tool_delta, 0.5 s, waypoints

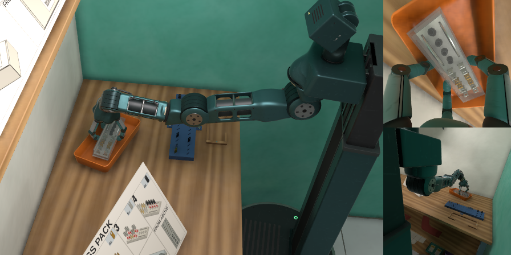R -236 1249 1220, -11 99 3, 28 7 -96, 63, tips 0 -35 150, 45 26 152, -27 16 150. Base. Camera 1292, 4 70 71, 100 -6 0

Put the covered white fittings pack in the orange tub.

R501500504499501499484t500505499i475485495m506497498 B500500499
